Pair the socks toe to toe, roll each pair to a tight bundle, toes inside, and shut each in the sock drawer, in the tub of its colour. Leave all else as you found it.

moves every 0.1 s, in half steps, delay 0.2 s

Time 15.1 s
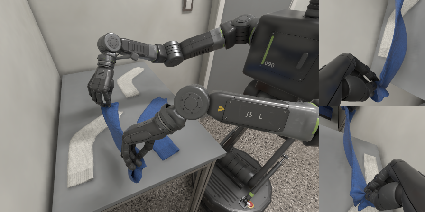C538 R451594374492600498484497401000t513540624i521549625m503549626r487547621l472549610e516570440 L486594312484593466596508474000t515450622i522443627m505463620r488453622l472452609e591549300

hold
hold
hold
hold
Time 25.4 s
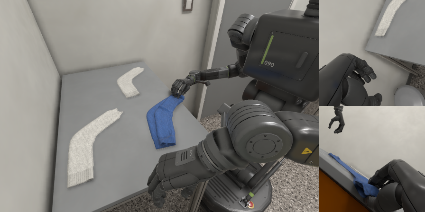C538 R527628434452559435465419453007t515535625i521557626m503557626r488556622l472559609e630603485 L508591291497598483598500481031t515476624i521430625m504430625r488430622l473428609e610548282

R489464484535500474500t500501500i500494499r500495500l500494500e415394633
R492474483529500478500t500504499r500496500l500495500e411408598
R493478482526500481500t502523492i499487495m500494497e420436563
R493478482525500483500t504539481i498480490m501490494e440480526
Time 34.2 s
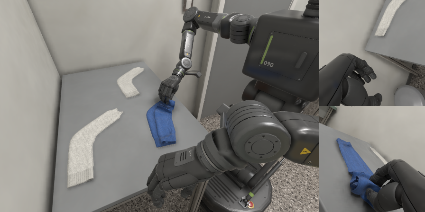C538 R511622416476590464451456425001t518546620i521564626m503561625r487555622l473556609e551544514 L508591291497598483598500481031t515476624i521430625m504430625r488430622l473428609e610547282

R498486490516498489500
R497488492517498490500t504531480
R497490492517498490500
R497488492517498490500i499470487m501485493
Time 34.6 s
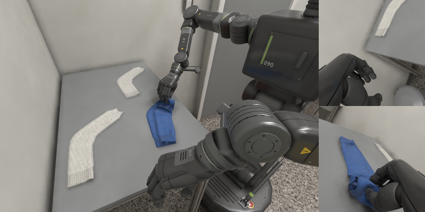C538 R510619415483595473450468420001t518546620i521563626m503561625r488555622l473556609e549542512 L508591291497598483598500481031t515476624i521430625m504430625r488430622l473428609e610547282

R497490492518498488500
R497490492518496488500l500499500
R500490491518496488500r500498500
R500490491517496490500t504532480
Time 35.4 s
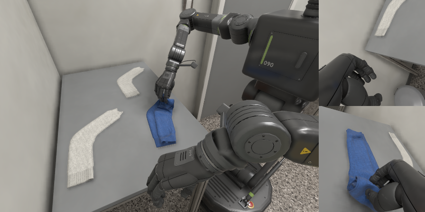C538 R509616413498600497450496413001t518545621i521563626m502560625r488554622l473555609e541547507 L508591291497598483598500481031t515476624i521430625m504430625r488430622l473428609e610547282

R484492467569488463500t504533479i499469486m502485493r500498500l500499500e395546373
R483500464581486461500
R481508463583486465500t503534478
R485518465572486471500
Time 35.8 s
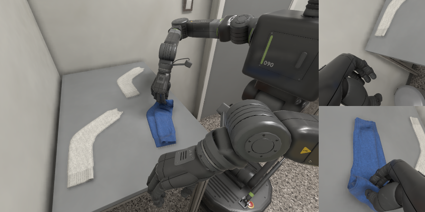C538 R507615410518592535460539417001t519545621i521562626m504559625r488553622l473554609e523556484 L508591292497598483598500481031t515476624i521430625m504430625r488430622l473428609e610547282

R487526470555486480500t503535478
R490532478530488491500
R493528486510490498500t502533480i498471487m501487494
Rt500521490i499479492m500491496r500502499l500502500
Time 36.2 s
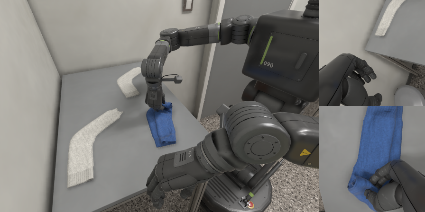C538 R504618404527563573478578441001t519544622i521562626m504558625r487553622l473554609e514561457 L508591291497598483598500481031t515476624i521430625m504430625r488430622l473428609e610547282

R500500500t497500500i499493497m500499499r500507499l500506500
R500492496t496489503i499499499m500503500r500509500l500508500
R499490488t495489502l500507500
R495490481t496488501i500503499m500505499r500506500l500507500
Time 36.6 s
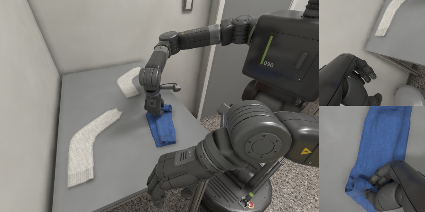C538 R503621403525562575480579441004t518541623i522561626m504559626r487557621l473557609e514561456 L508591291497598483598500481031t515476624i521430625m504430625r488430622l473428609e610547282

R494490473i500502499m500503499r500502500l500504500
R490488467t500496500i500504500m500504500r500504500l500505500
R489486465
R489482465t501501500
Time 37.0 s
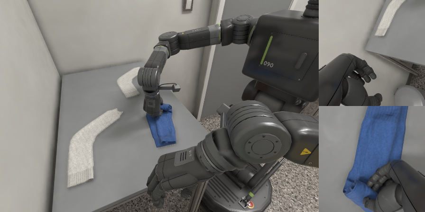C538 R501619399525562574480578441020t514528624i521563625m504564625r487563622l473565609e513561451 L508591291497598483598500481031t515476624i521430625m504430625r488430622l473428609e610547282

R493472475489500504500t501497500i500505500m500504500r500504500l500504500
R503452499463500514500t501491500i500510500m500509500r500509500l500510500
R509440528435502524500t500489500i500511500m500511500r500511500l500511500e520474649
R517442551419504530500e547474696
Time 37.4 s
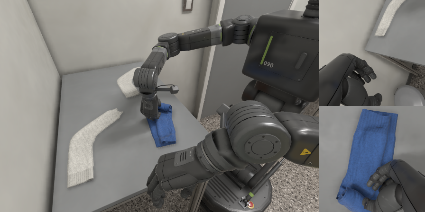C538 R499615393524566571479575438026t515526624i521567625m504567625r487568622l473570609e513559451 L508591291497598483598500481031t515476624i521430625m504430625r488430622l473428609e610547282

R522454560415504530500e578476705
R523466561415502528500
R522472558418502527500
R522478554425502526500
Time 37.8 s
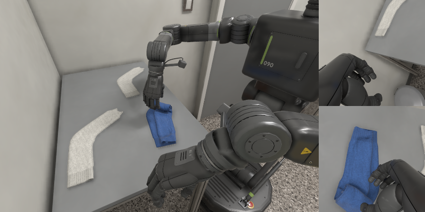C538 R501607400509596527468528410045t515517624i521577625m504577625r487578622l473579609e526554489 L508591292497598483598500481031t515476624i521430625m504430625r488430622l473428609e610547282

R523480547430502524500
R513484534451502518500
R505492518476502509500
hold
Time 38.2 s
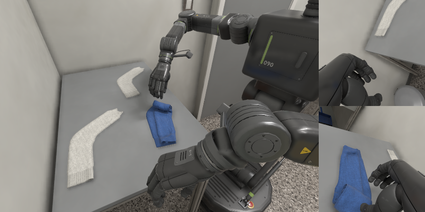C538 R505603408492597478467476409045t515517624i521577625m504577625r487578622l473579609e547541511 L508591291497598483598500481031t515476624i521430625m504430625r488430622l473428609e610547282

R501500498
hold
hold
R507532499505502498500t500497500i500503500m500503500r500503500l500503500
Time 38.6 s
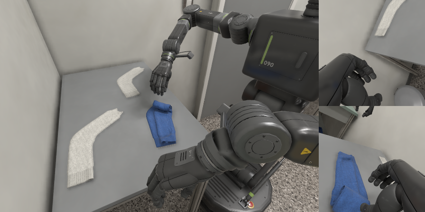C538 R504602409489595472467470411045t515517624i521577625m504577625r487578622l473579609e548540512 L508591291497598483598500481031t515476624i521430625m504430625r488430622l473428609e610547282

R511568500511504496500
R513590499513504495500
R511586500511504496500
R507570499
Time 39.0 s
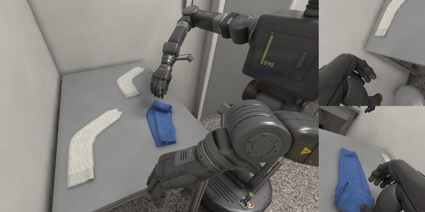C538 R505611410491597476465475410050t515514624i521579625m504580625r487580622l472582609e545544510 L508591292497598483598500481031t515476624i521430625m504430625r488430622l473428609e610547282

R504550500t500502500i500498500m500497500r500497500l500498500
R503526499t501508500i500496500m500498500r500494500l500494500
R502508496497500501500t500503500i500498500m500498500r500498500l500499500
R502502496497500503500t500503500i500499500r500495500l500496500
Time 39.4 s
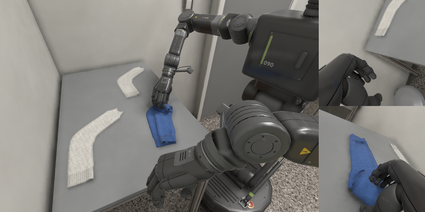C538 R506624409492598480463478410049t515515624i521579625m504579625r487579622l472581609e542548507 L508591291497598483598500481031t515476624i521430625m504430625r488430622l473428609e610547282

R500502496495500502500t501517497i500490499m500494499r500495500l500495500
R498504495494500504500t503535489i499481496m500489497l500495500
R498502495492500503500t505544481i499475493m500485496r500496500l500496500
R500498496492500503500t504533483i499478493m500486496r500494500l500494500
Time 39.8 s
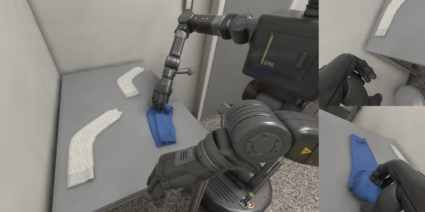C538 R506624409491597477464475410031t515527623i521572625m504575625r487573622l472575609e542549507 L508591292497598483598500481031t515476624i521430625m504430625r488430622l473428609e610547282

R500498496492502503500t504523489m500489498r500493500l500493500
R499498497491502505500t504523488i500478493m501488498r500493500l500494500
R502498496489500504500t503521489i500479493r500494499l500495500
Rt502517492i500481494r500495499l500496500
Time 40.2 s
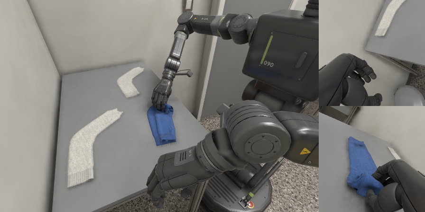C538 R505625407488595472464469412007t516544619i520567624m503567624r487567622l472568609e542549507 L508591291497598483598500481031t515476624i521430625m504430625r488430622l473428609e610547282

Rt501511496i499485496m500492498r500495499l500496500
Rt500504500i500489498m500494499
Rt499500501i500492498m500495499e504508502 Le500502500
Rt499498501i500493499m500496499r501497500l500499500
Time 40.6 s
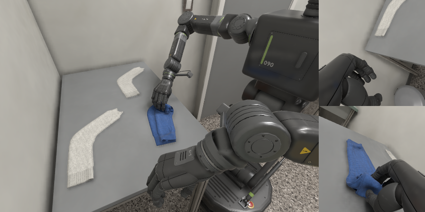C538 R505624407487594468464466413008t517542620i521566625m504565625r487563622l472563609e542549507 L508591292497598483598500481031t515476624i521430625m504430625r488430622l473428609e610547282

Rt499498501i499495499r501497500l500498500
Rt499498501i499497500m500498500
R501500498499500502500t500498501m500499500e505512502 Le502500501
R500500496494500504500t500498501i500498500r500500499l500502500e511524505
